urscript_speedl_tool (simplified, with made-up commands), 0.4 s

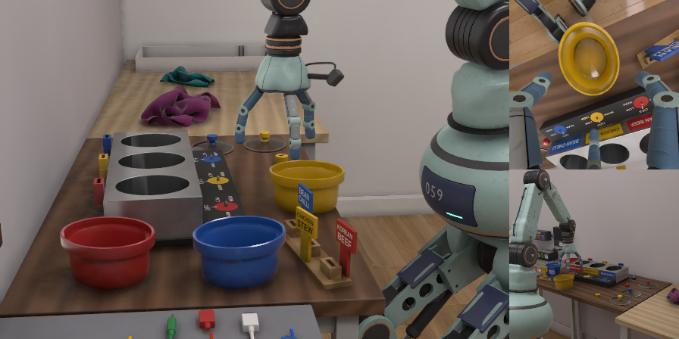R 48 332 1152, 0 100 0, -71 -1 -70, 133, tips 0 -75 147, 64 37 147, -64 37 147. Base. Camera 456, 0 32 95, 100 0 0

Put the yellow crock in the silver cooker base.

speedl(in_tool([0.065, -0.074, 0.043, 0.01, -0.01, 0.58]), a=5)
rq_move(5)
set_thumb([0.000, 0.000, 0.000])
set_index([0.000, 0.000, 0.000])
set_middle([0.000, 0.000, 0.000])
set_base([0.000, 0.000, 0.000])
